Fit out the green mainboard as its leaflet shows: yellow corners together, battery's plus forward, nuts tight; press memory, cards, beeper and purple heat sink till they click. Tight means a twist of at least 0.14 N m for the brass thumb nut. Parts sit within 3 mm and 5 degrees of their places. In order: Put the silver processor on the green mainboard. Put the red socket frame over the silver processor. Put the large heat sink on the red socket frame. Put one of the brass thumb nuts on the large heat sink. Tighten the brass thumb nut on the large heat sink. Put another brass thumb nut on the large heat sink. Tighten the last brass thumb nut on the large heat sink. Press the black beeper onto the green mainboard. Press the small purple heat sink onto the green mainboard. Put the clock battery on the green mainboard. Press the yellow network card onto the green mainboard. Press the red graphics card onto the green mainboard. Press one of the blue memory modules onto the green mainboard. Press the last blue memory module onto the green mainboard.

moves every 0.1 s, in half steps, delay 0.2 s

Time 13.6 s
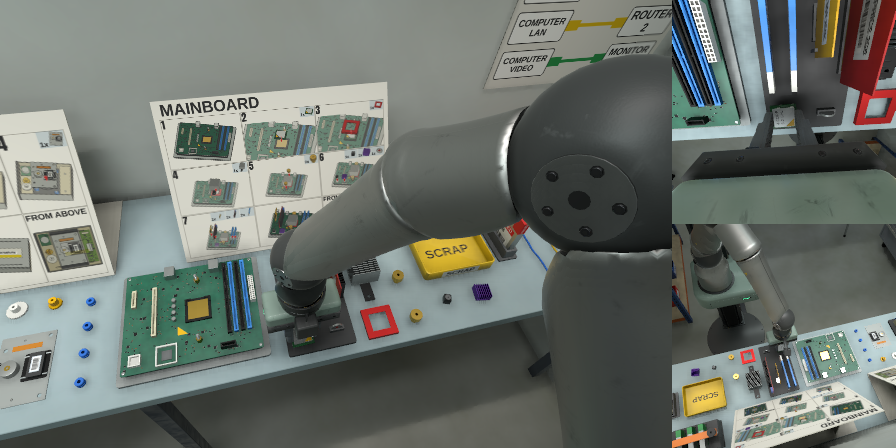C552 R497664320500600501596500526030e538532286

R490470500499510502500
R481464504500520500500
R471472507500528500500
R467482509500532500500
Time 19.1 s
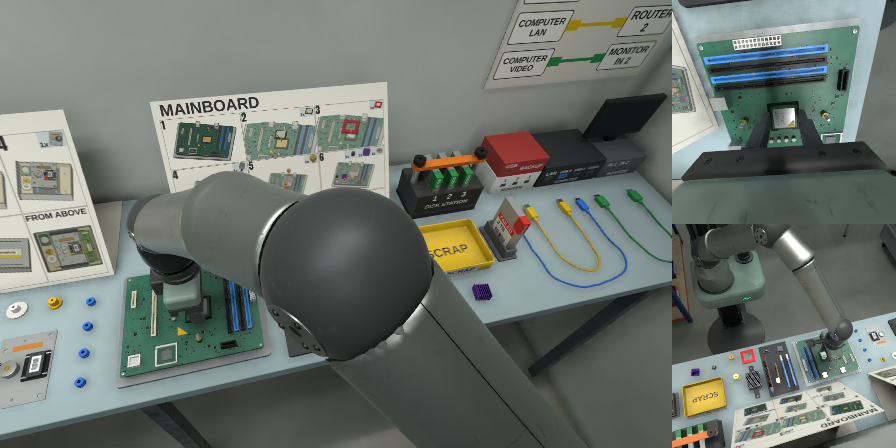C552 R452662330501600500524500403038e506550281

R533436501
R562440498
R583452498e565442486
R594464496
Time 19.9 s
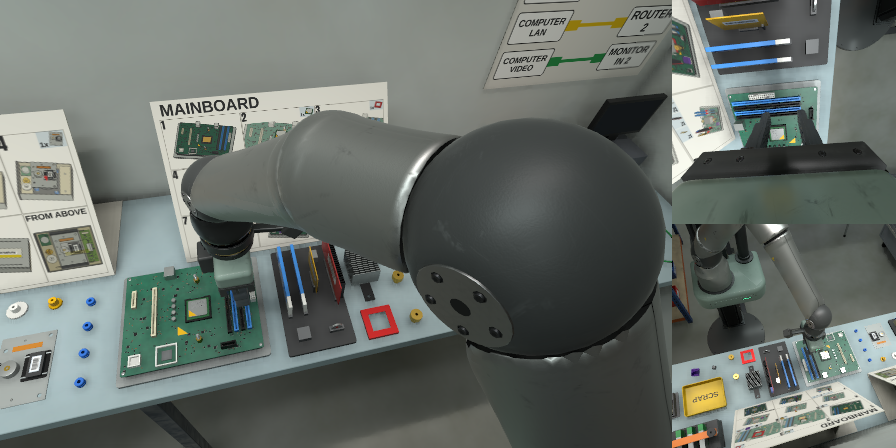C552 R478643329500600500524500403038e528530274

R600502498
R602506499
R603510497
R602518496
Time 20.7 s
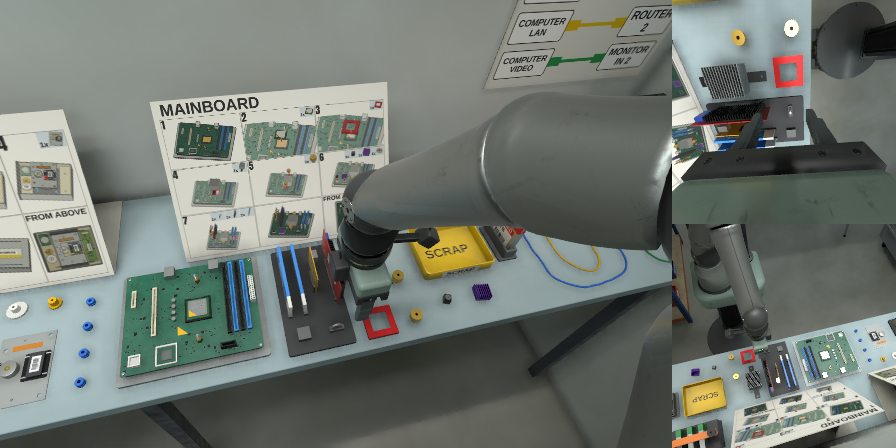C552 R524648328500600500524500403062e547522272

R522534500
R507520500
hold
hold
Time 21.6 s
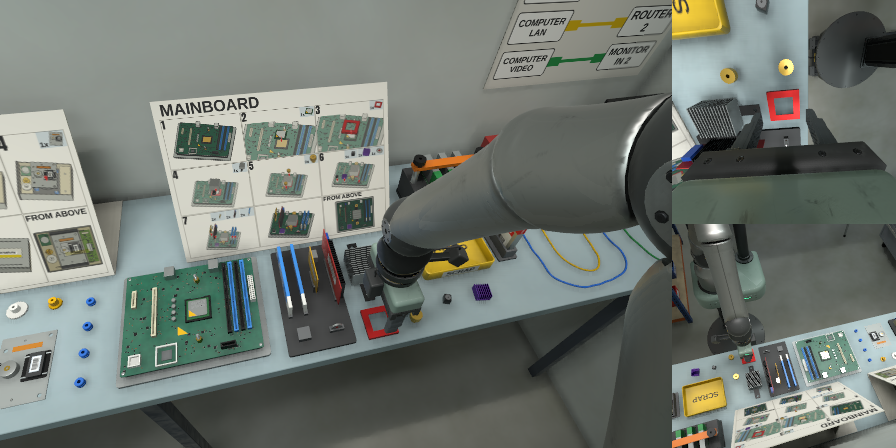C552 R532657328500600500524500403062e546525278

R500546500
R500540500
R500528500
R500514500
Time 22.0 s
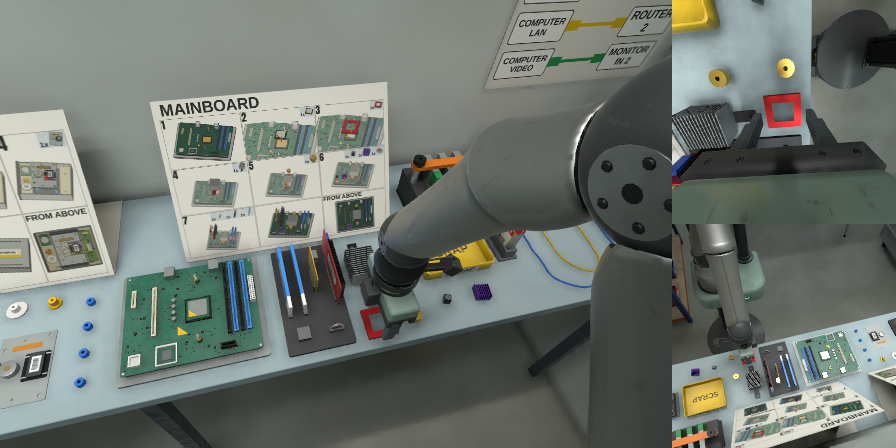C552 R532665328500600500524500403062e543529284

hold
R500500500
R500500500500500500489
hold
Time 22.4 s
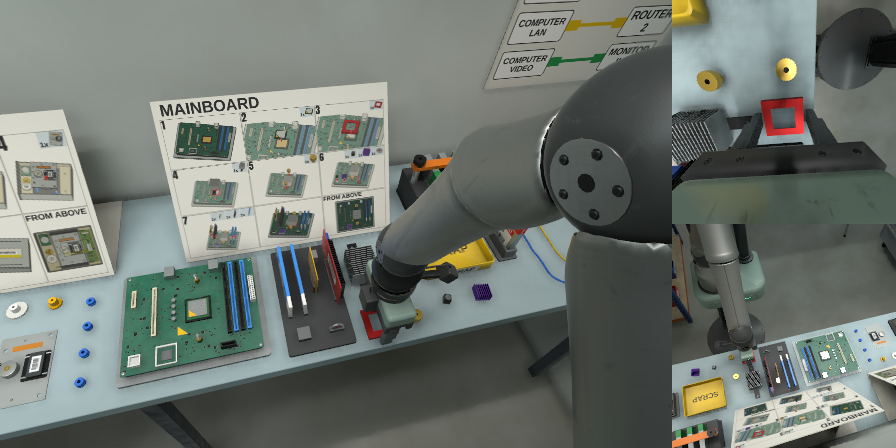C552 R532668328500600500524500403062e543530286

hold
hold
hold
R500500500500500500493
R500500500500500500504
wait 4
R500490500
R500476500
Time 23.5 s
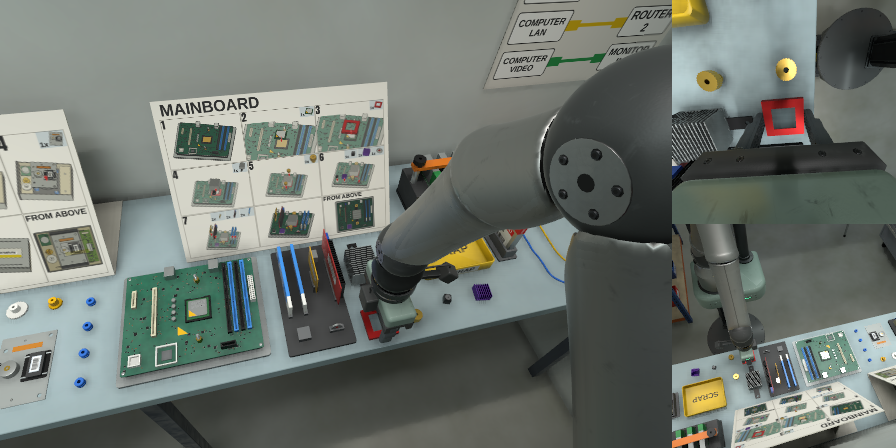C552 R532668328500600500524500403055e543530286

R497456501
R490438500
R474422499
R457416500
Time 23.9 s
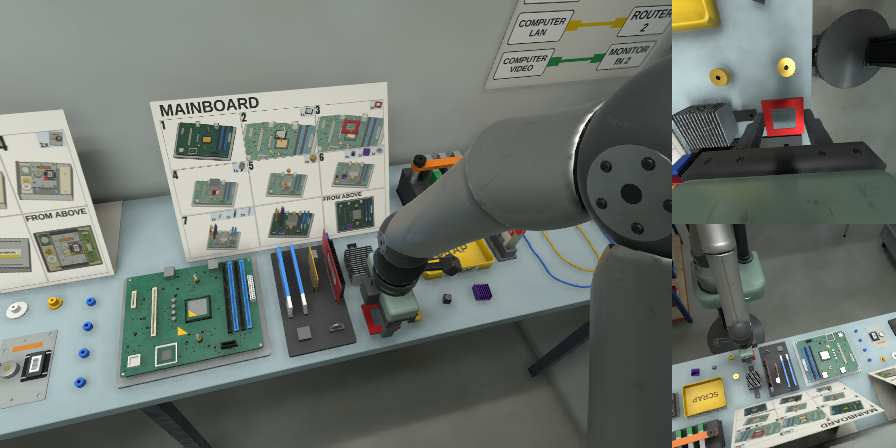C552 R531659328500600500524500403055e545525279

R438424502
R424436502
R414450502
R407460502
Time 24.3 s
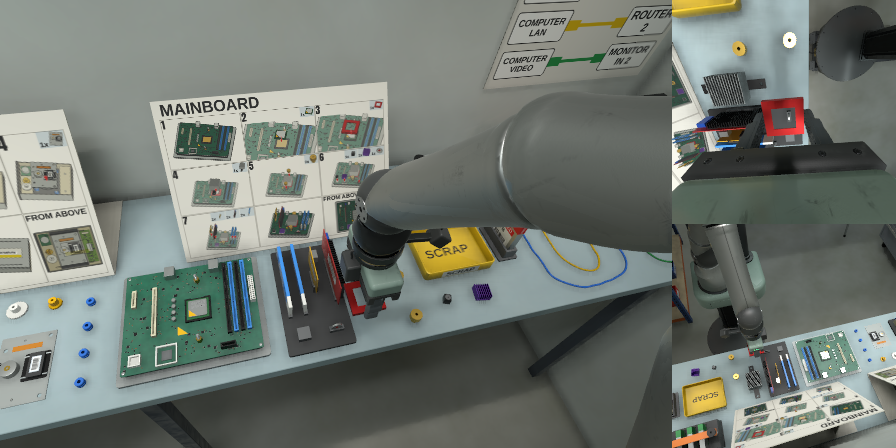C552 R518642328500600500524500403055e546521268

R402472502
R400480502
R398490504
R398498504
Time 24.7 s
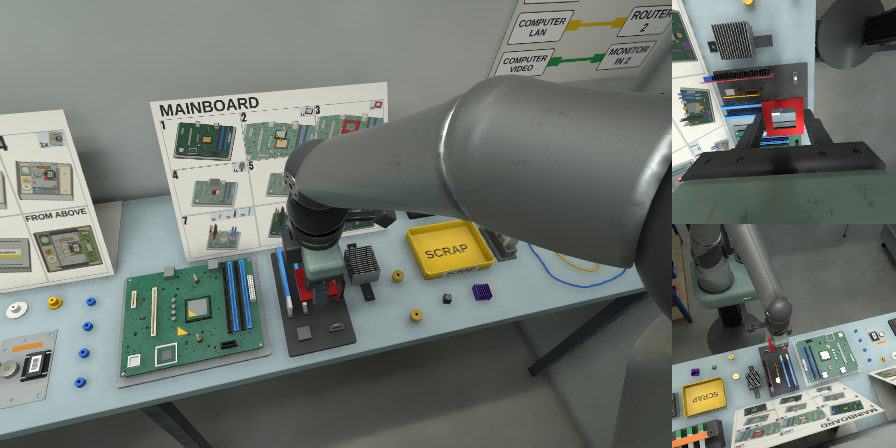C552 R496635329501600500524500403055e539524269

R397508503
R400516502
R402526502
R407538502
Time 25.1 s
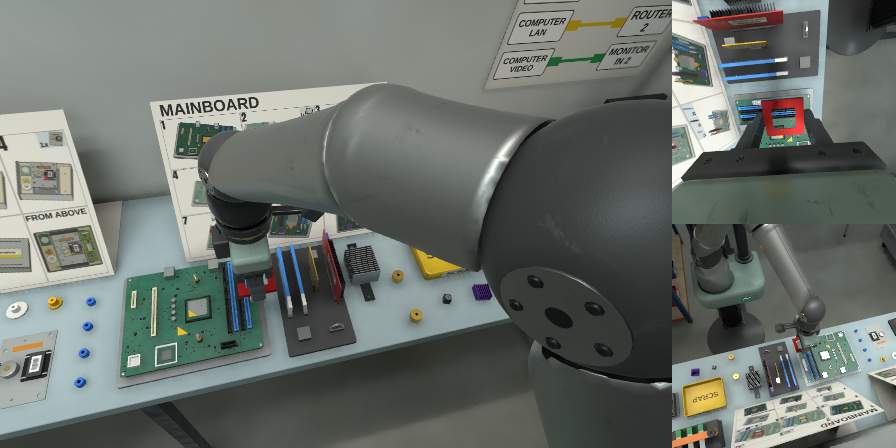C552 R474636329501600500524500403055e526531273

R416554503
R428564502
R453568502
R476564500
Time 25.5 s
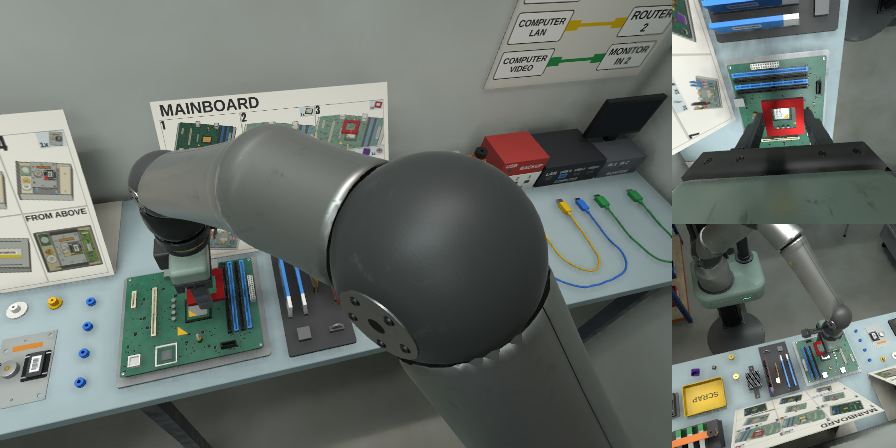C552 R455647330501600500524500403055e512543278

R492550502
R499532502
R502516501
hold
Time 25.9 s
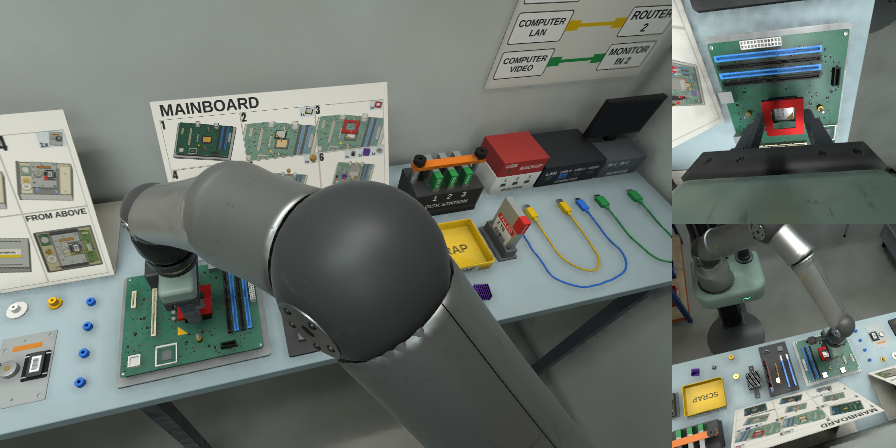C552 R451658330500600500524500403055e507549280

hold
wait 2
R500506500
R501510498501500503500
R501510498
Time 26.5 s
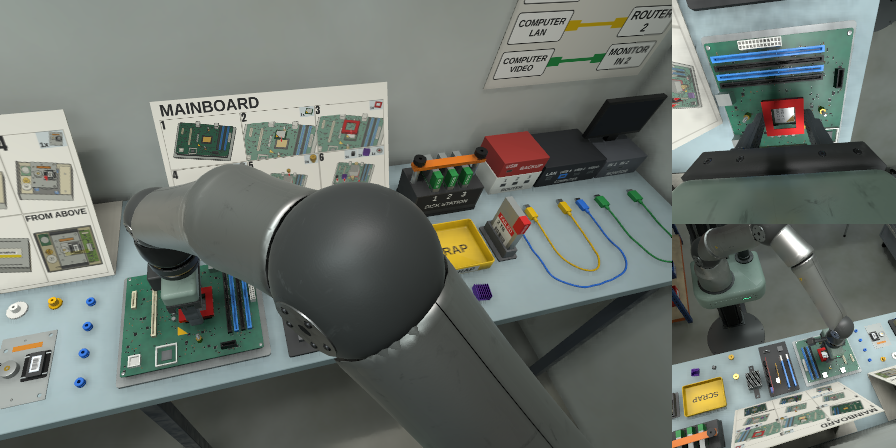C552 R451659330500600500524500403055e507549280

R500508500
R497510501
R498510499
R500510500
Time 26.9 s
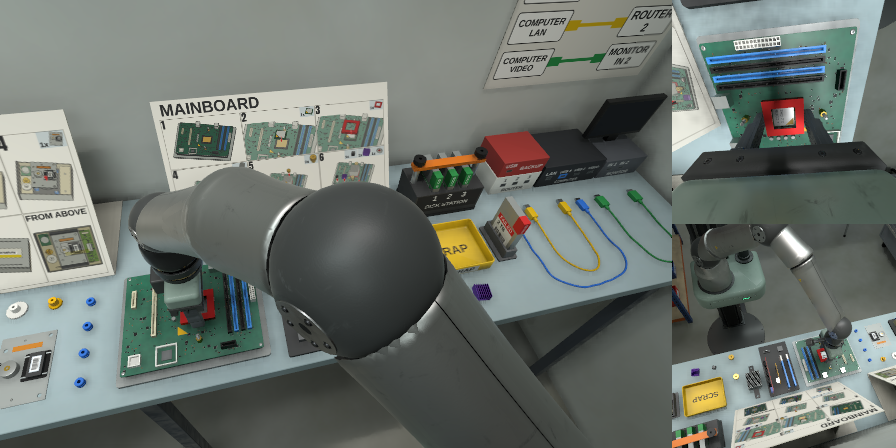C552 R451662330499600500524501403055e507550281

R500510500
hold
hold
R500504500500500500514
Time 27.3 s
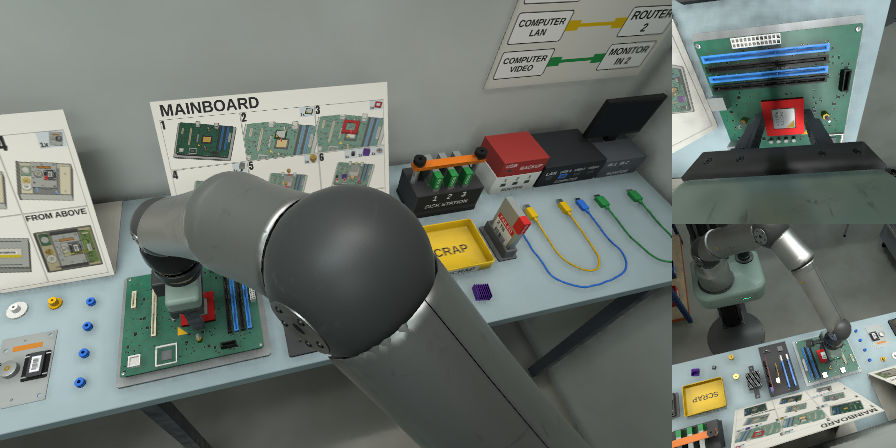C552 R451663330499600500524501403055e506551281

R500504500500500500508
hold
hold
hold
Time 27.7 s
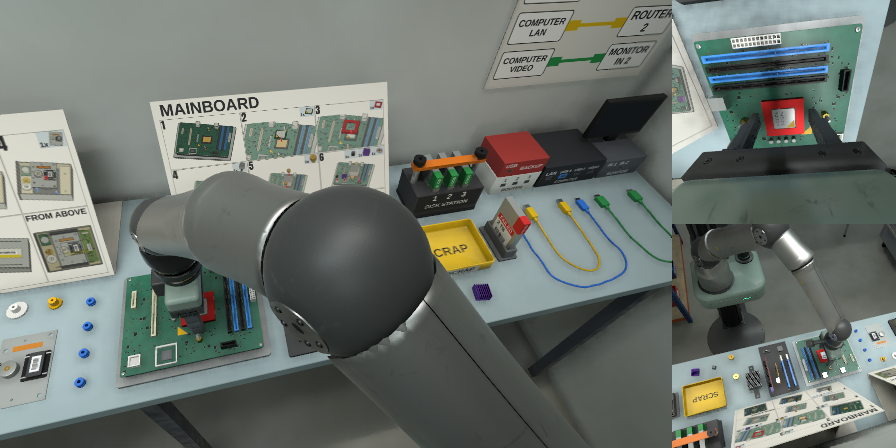C552 R451663330499600500524500403063e506551281

hold
R500490500
R502474501
R512452503500494500500e526472498
R523438508500486500500
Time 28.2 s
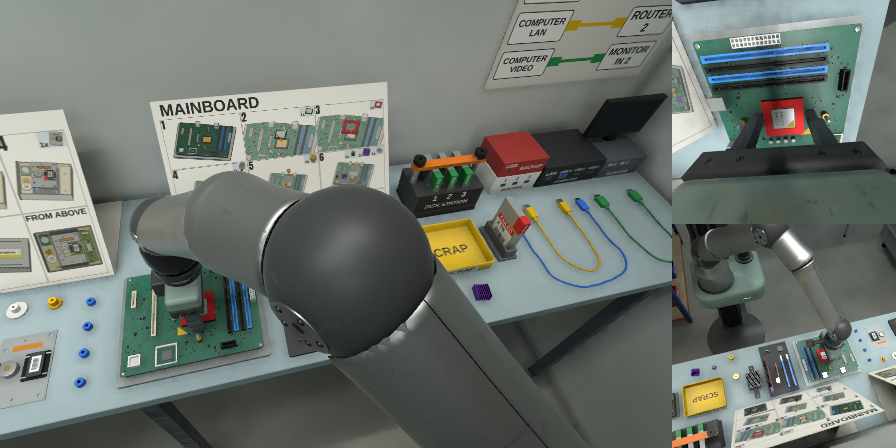C552 R451662330499600500524500403063e507549281

R539444514500476500500
R552462516500468500500
R557474519500466500500
R557478519500464500500
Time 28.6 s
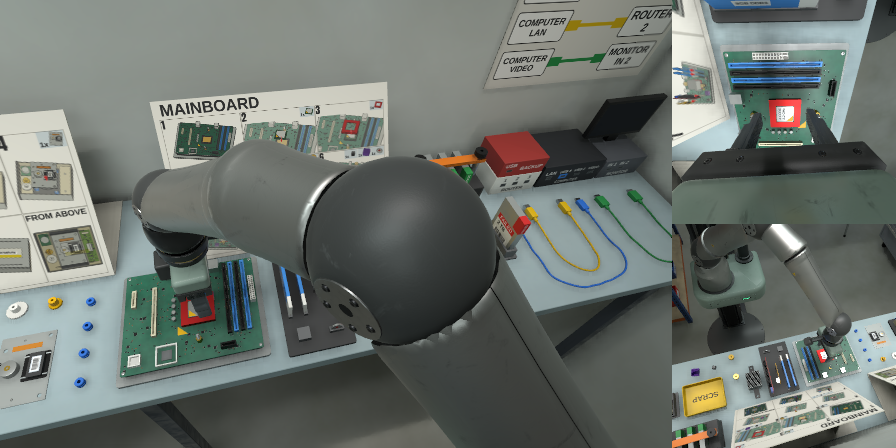C552 R458650332499600500538501407063e516541281

R557484519499464497500
R557488519499466497500
R557490519500466500500
R557490519500464500500
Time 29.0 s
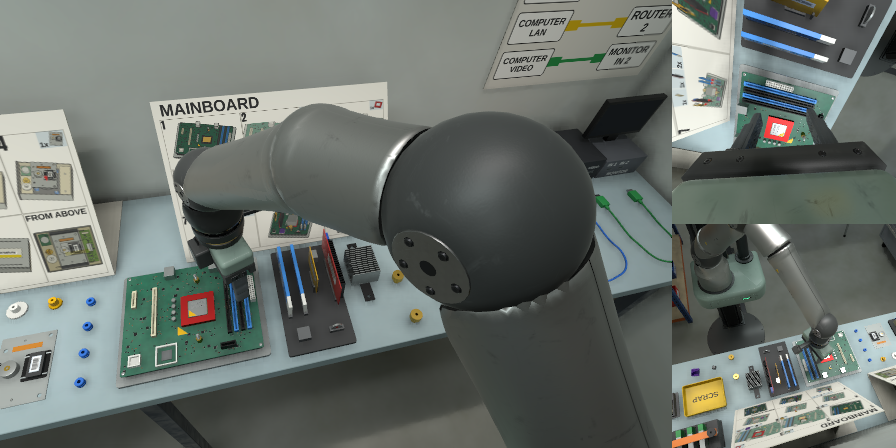C552 R471646336500600500561500421063e525536283

R556492521500464500500
R554494520500466500500
R557496519500466500500
R557496519500466500500
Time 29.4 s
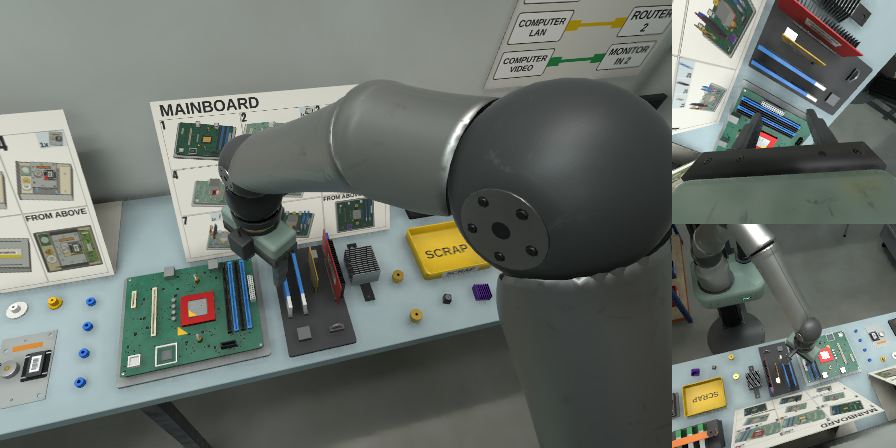C552 R483644341499600500581501441063e533533285

R559498520499466497500
R557500519499464497496
R555500518500464500500
R557500519500466500500
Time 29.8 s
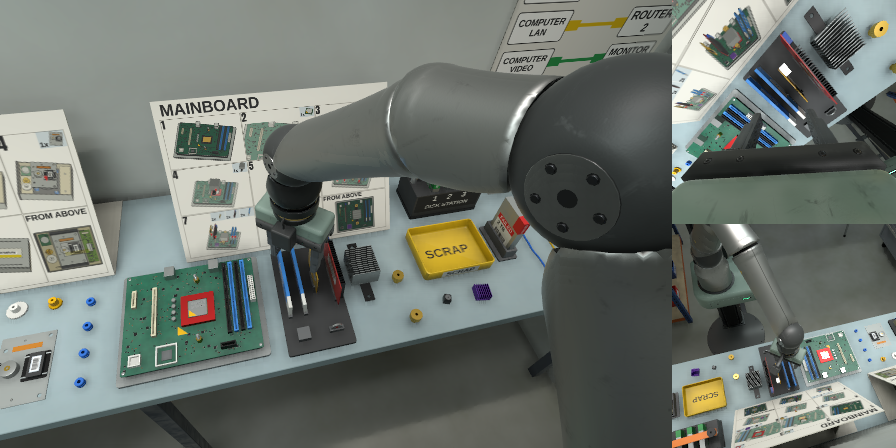C552 R496643345500600500594500465063e541531287

R557502519500466500500
R556504521500464500500
R557506519500464500500
R557510519500466500500
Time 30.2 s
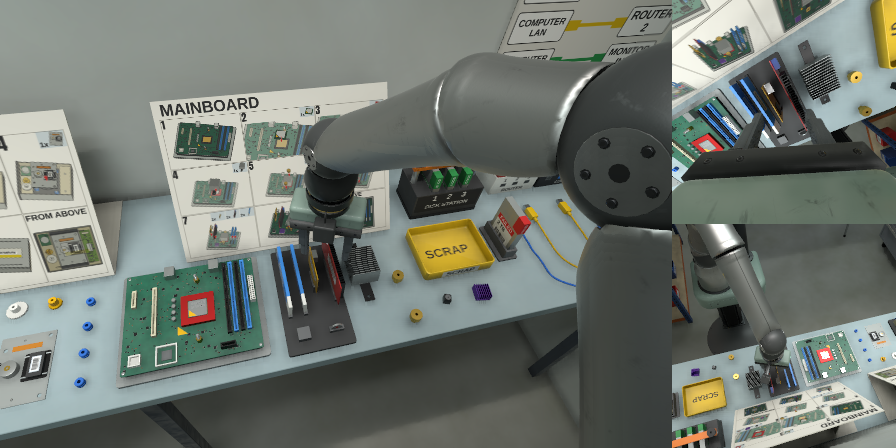C552 R509643349500600500600500491059e548530289

R555514518501468498500
R549518516501470498500
R529524510500480500500
R514528505
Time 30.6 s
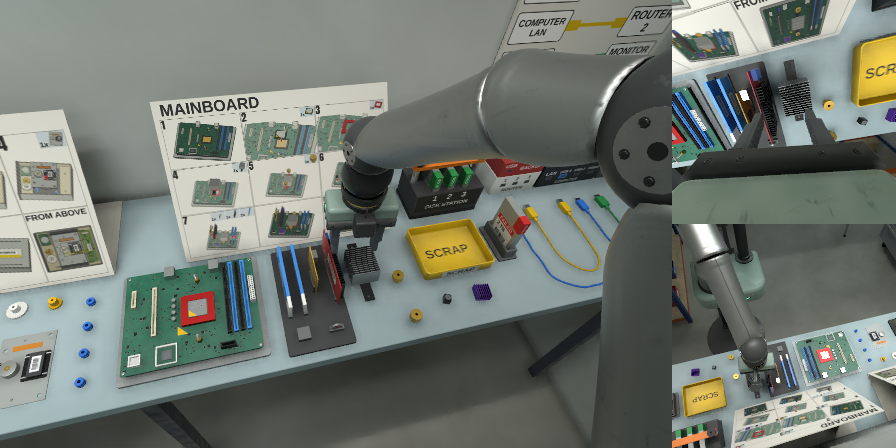C552 R521646354500600500598500518059e554530291

R503520502
R500506500500500500500
hold
R500500500
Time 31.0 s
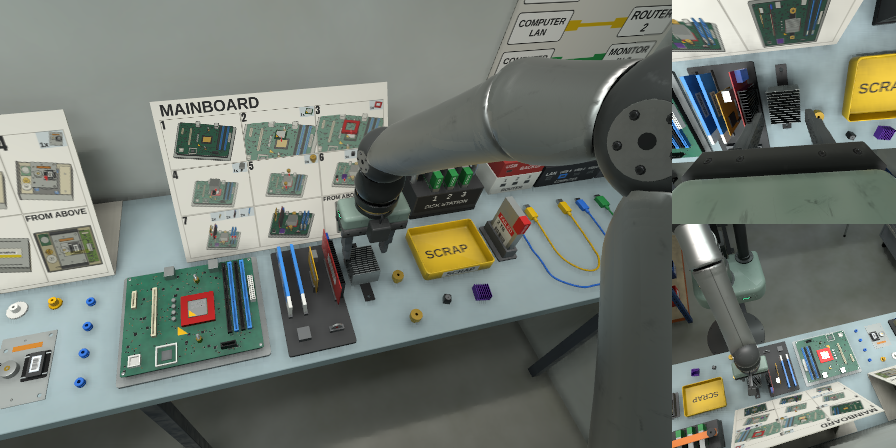C552 R524651355500600500597500524059e554532294

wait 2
R500512500
R502526501500498500500
R502538501
R502542501
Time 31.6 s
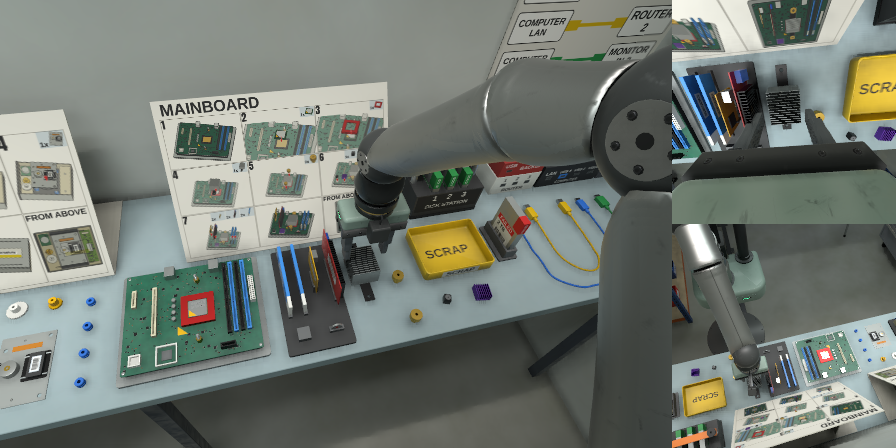C552 R524652355500600500597500524059e554533295

R499538502
R499528502
R498516499
hold
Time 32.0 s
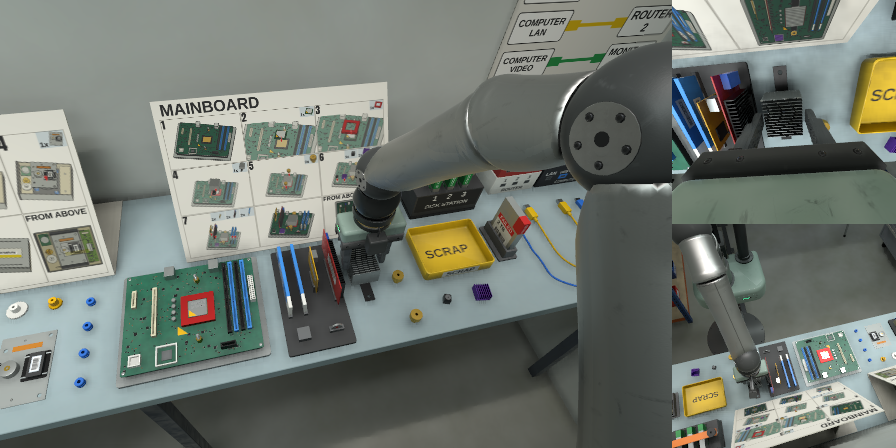C552 R524661355500600500597500525059e552537300

R500500500
R500500500500500500487
R500500500
hold
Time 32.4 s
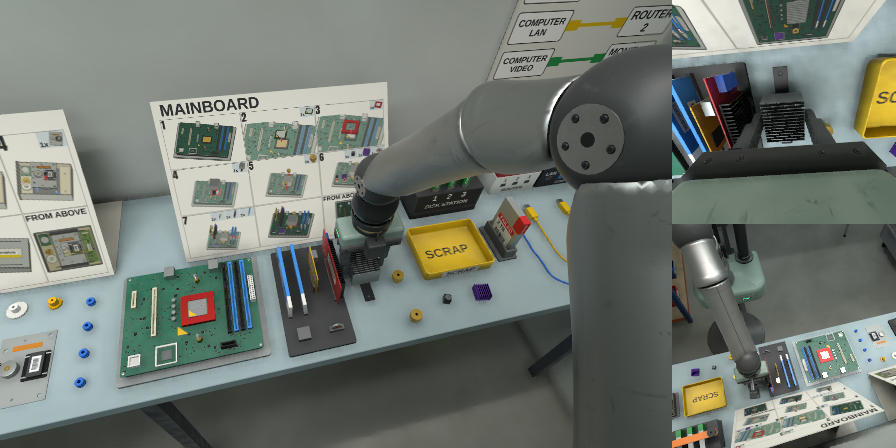C552 R524662355500600500597500525059e552537300

hold
hold
R500500500500500500490
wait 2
R500490500
R500478500
R500456500
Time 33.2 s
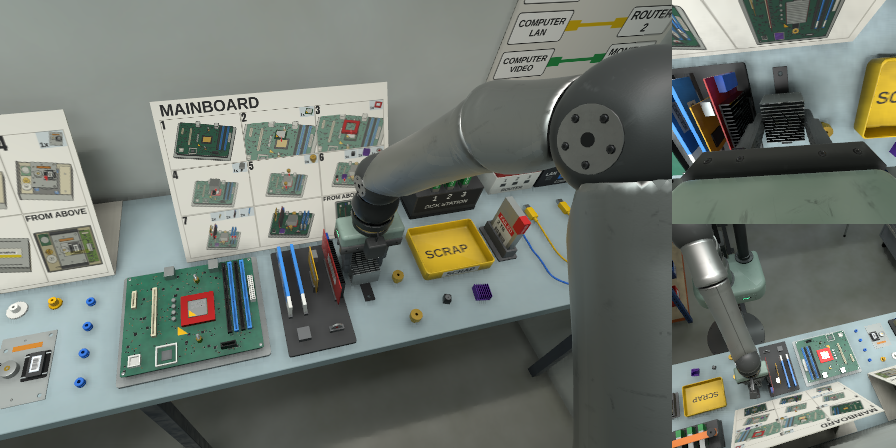C552 R524662355500600500597500525053e552536300

R498438499
R485422494
R468416490
R449422482
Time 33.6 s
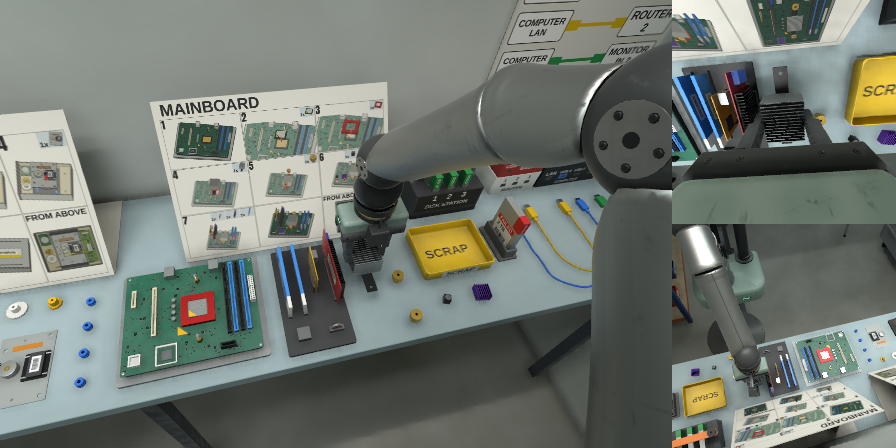C552 R523649354500600500597500525053e554531293

R434434477
R421450473
R415460472
R412472469
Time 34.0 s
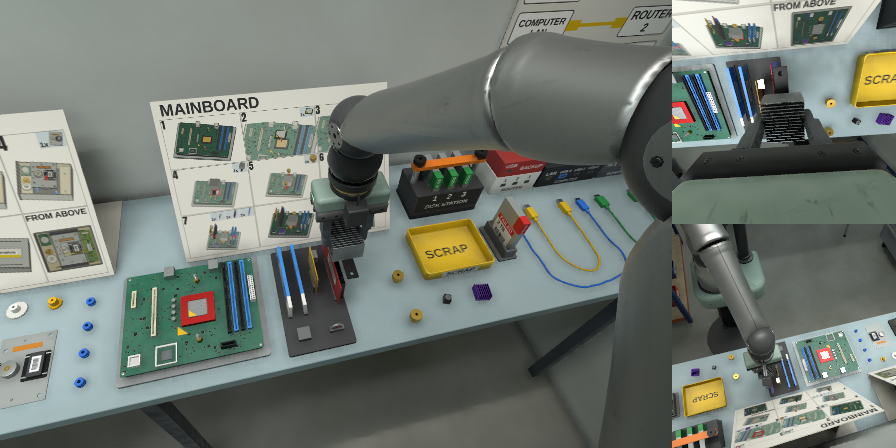C552 R509634350500600500597500525053e551527285

R409478467
R408488469
R408494469
R406502468
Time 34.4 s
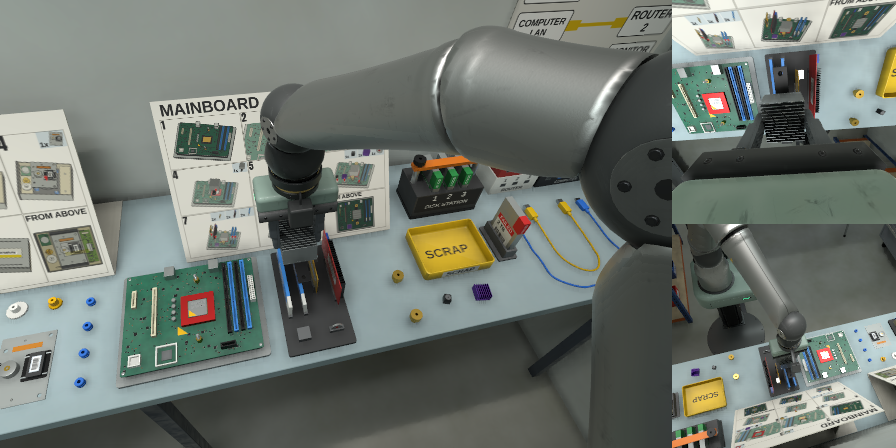C552 R489629342500600500597500525053e543528284

R408510469e456524511
R409518470e454530515
R412528469
R418542471
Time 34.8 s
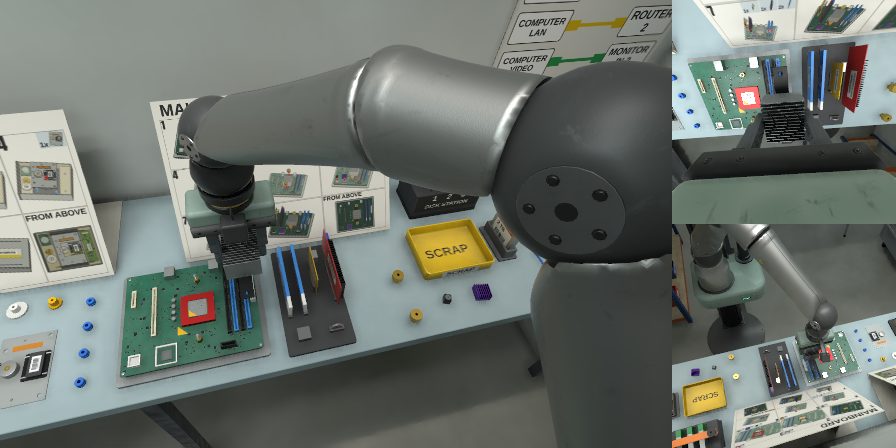C552 R468631336500600500597500525053e533534286

R429552476
R452558485
R474556492
R492544497
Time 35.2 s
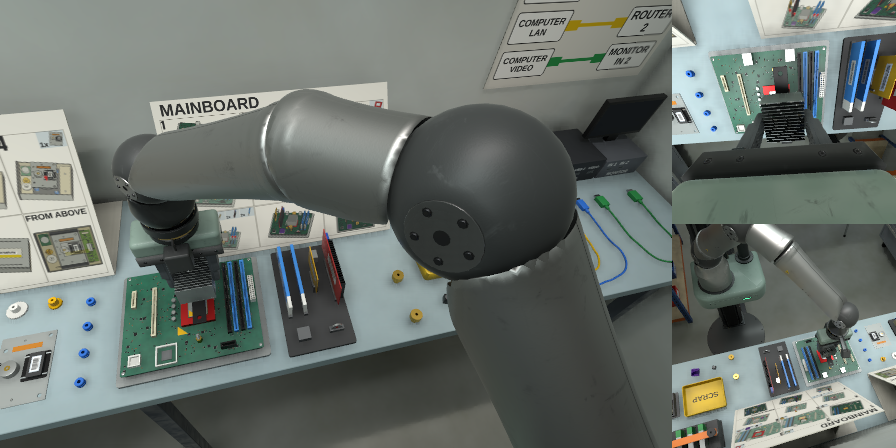C552 R453642330500600500597500525053e521542288

R498528499
R500514500
hold
hold
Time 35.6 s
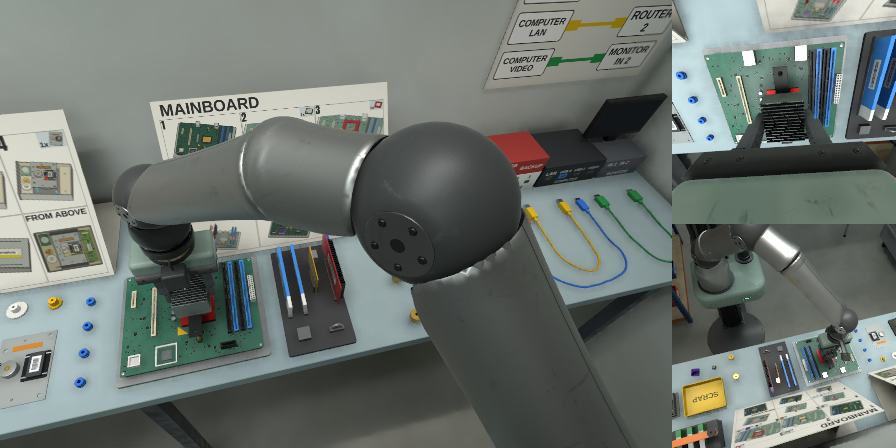C552 R451650330500600500597500525053e519545290

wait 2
R501502498500502500500
R501508498498502499500
R500512500
R500512500
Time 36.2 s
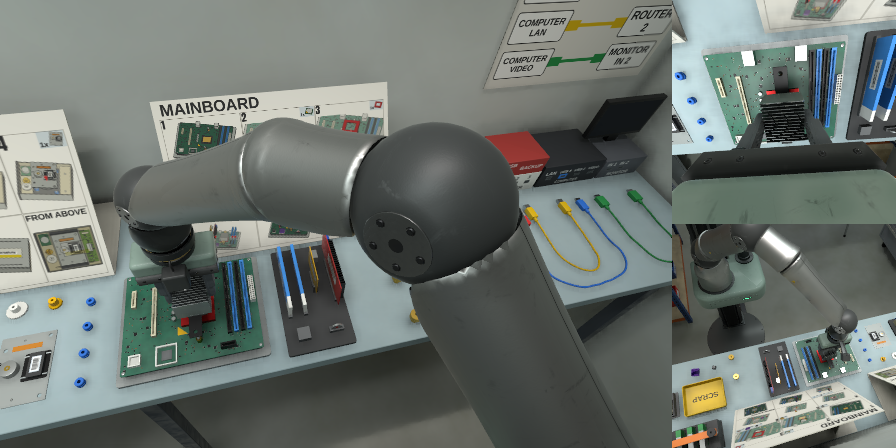C552 R452650330500600500597500524053e518546290

R500514500
R500516500
R500514500
R500510500
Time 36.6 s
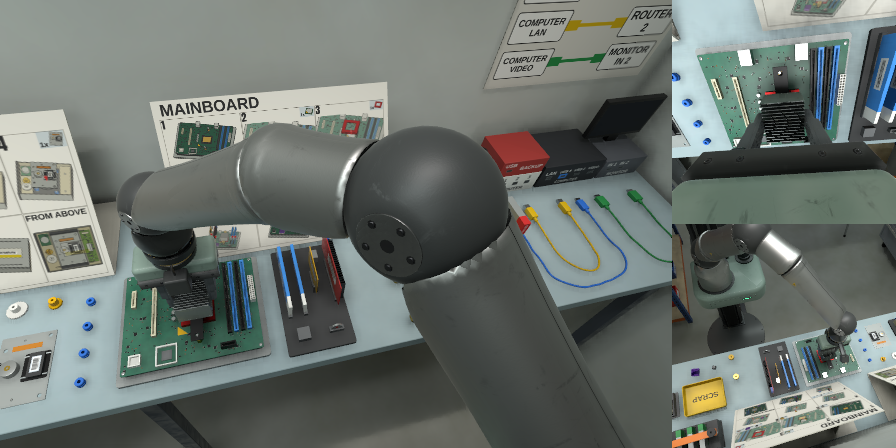C552 R452654330500600499597500524053e517547291

hold
hold
R500502500500500500515
R500502500500500500509
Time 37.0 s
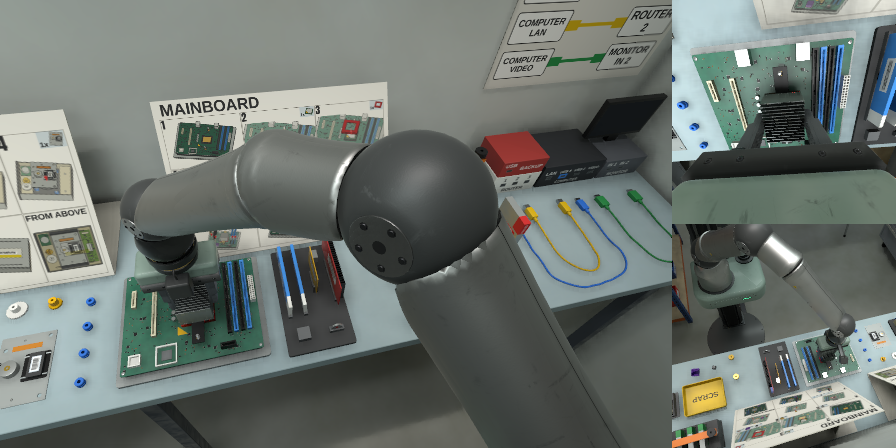C552 R451655330500600499597500524053e517548291

hold
hold
hold
hold
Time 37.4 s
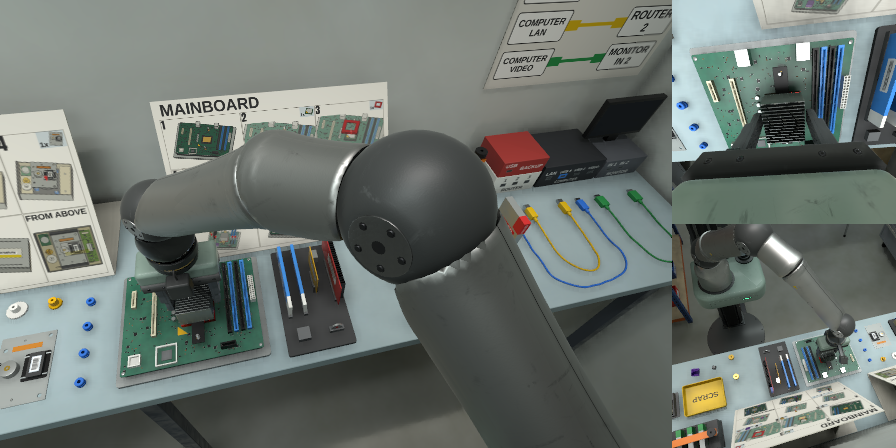C552 R451656330500600500597500524062e517548291

R500486500
R500470500
R500446500
R506428502
R540440508
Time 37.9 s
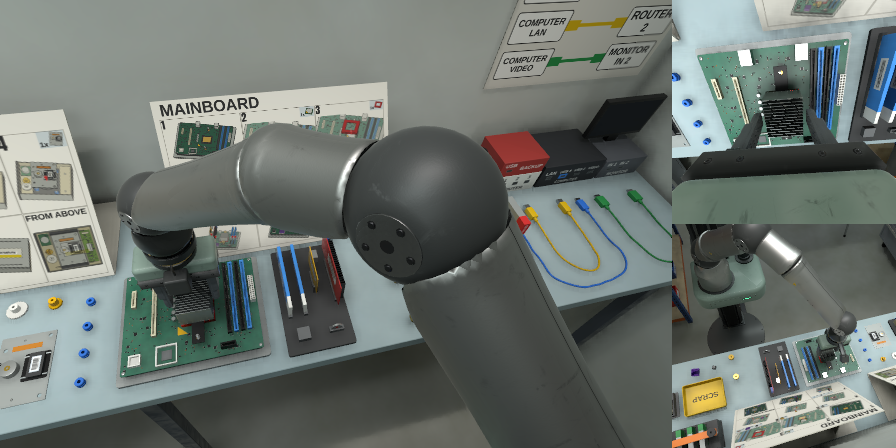C552 R451649330500600500597500524062e519545290

R575462517500498500500
R595480523
R602492521500498500500
R604500522
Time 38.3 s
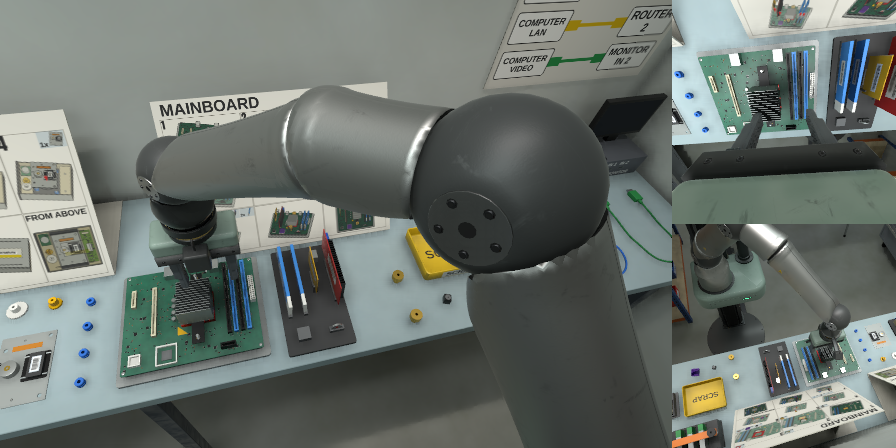C552 R466639333500600500597500525062e530536287

R604502525498498499500
R604506525
R604508525501498498470
R605510523
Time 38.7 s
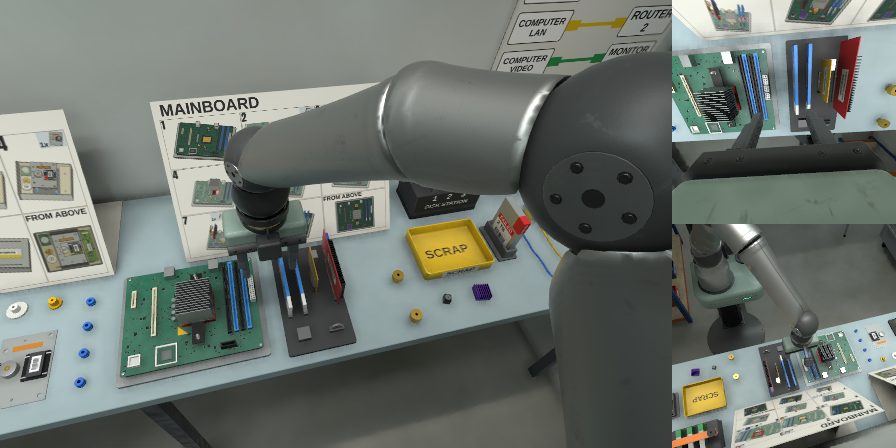C552 R489640338500600499597501526062e542530286

R602510523500498500500
R602514523
R602518523500498500500
R602522523501496498500
